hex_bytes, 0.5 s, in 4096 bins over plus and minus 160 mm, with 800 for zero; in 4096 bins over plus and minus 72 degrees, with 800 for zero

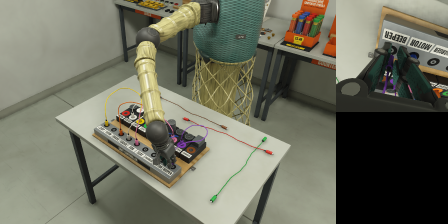R -3 929 872, 20 95 25, -76 -1 65, 14. Base. Camera 1034, -1 60 80, 100 1 0

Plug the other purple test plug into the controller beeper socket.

83A7F08A5800800800FFF800800800
